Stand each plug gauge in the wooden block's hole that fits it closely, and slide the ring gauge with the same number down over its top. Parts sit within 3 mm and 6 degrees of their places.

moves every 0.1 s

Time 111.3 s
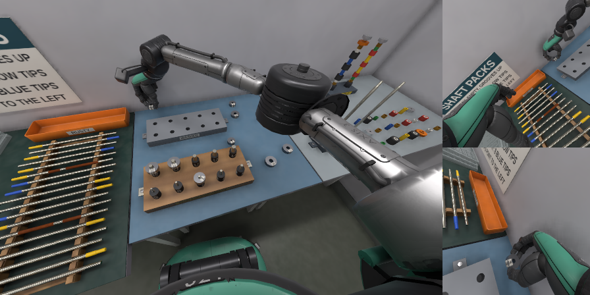C554 R439587361499600499416500554024t515526625i524566626m506565625r490541558l479540553e532539305 L392544292500600500518500402096t515512623i521394624m504394625r487393622l472396602e379556211

R513453489500495500500r500501499l500501498e523479509
R526467480499491500500e541489511
R537484470499488500500
R545497464499486500500r499501499
R546499464499486500500
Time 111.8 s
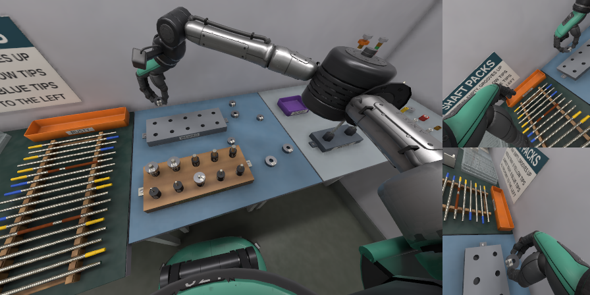C554 R455576348499600499407499537024t515526625i524566626m506565625r490542556l478541551e554534309 L392544292500600500518500402096t515512623i521394624m504394625r487393622l472396602e379556211

R545500464499486500500
R544501463499486500500
R545501463499485500500
R545501463499485500500
R545500464499486499500
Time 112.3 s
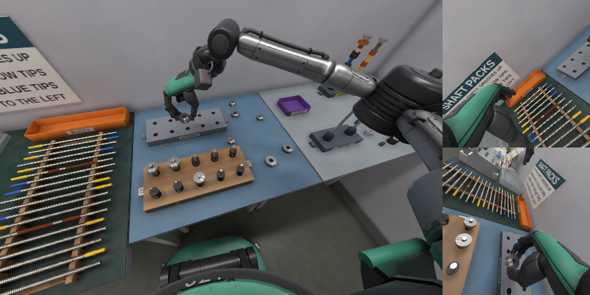C554 R479576329498600500401499513024t515526625i524566626m506565625r490542556l478541551e581539305 L392544292500600500518500402096t515512623i521394624m504394625r487393622l472396602e379556211

R545500464498486499500
R545500464498486500500
R545501463499486500500e541500474
R545500463499486500500e540497471
R545501464499486500500e538497468
